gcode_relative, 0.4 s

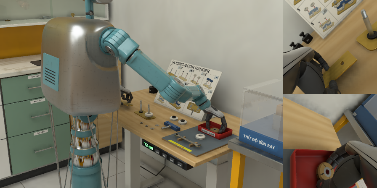R 547 -382 28, 0 0 -100, 71 -71 0, 40, tips 16 17 125, 21 73 125, 4 72 125. L 406 231 18, 0 -1 -100, -100 1 0, 17, tips 17 -25 106, 17 -68 108, 6 -45 63. Base. Camera -742 -1486 749, 57 76 -31, 80 -60 0

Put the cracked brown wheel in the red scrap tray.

T1 G91 G1 X0.2 Y0.3 Z-0.4 A0.0 B0.0 C0.0 S43.2
T1 M100 (thumb) -0.2 -16.3 2.5
T1 M100 (index) 0.5 11.4 2.0
T1 M100 (middle) 0.0 6.2 2.0
T2 G91 G1 X0.0 Y0.0 Z0.0 A0.0 B0.0 C0.0 S1.7
